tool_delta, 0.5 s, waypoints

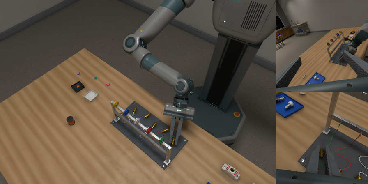R 114 895 398, -19 72 -67, -96 0 27, 15. L 441 581 295, -96 27 -1, 4 18 98, 128. Camera 927, -4 79 61, 100 5 0

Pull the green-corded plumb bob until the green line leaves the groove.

R501500491500498500521 L500500500500500500500
